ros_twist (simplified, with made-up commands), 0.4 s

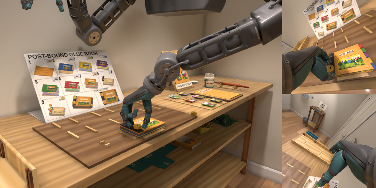R 506 -214 432, 0 0 -100, 100 0 0, 96, tips 15 -12 123, 21 106 124, 4 106 125, -13 107 122. L 382 109 57, 0 1 -100, -29 96 0, 34, tips 15 -23 124, 24 -72 125, 7 -72 125, -10 -40 66. Base. Camera 883 596 333, -71 -67 -24, -69 73 0

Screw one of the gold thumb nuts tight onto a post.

right_twist: {linear: {x: 0.000, y: 0.000, z: 0.000}, angular: {x: 0.00, y: 0.00, z: 0.00}}
right_gripper: {position: 0.096}
right_thumb: {thumb_x: 0.000, thumb_y: 0.000, thumb_z: 0.000}
right_index: {index_x: 0.000, index_y: 0.000, index_z: 0.000}
right_middle: {middle_x: 0.000, middle_y: 0.000, middle_z: 0.000}
right_ring: {ring_x: 0.000, ring_y: 0.000, ring_z: 0.000}
left_twist: {linear: {x: -0.001, y: -0.006, z: 0.003}, angular: {x: -0.02, y: 0.00, z: 1.40}}
left_gripper: {position: 0.034}
left_thumb: {thumb_x: 0.000, thumb_y: 0.000, thumb_z: 0.000}
left_index: {index_x: 0.000, index_y: 0.000, index_z: 0.000}
left_middle: {middle_x: 0.000, middle_y: 0.000, middle_z: 0.000}
left_ring: {ring_x: 0.000, ring_y: 0.000, ring_z: 0.000}
cmd_vel: {linear: {x: 0.000, y: 0.000}, angular: {z: 0.000}}
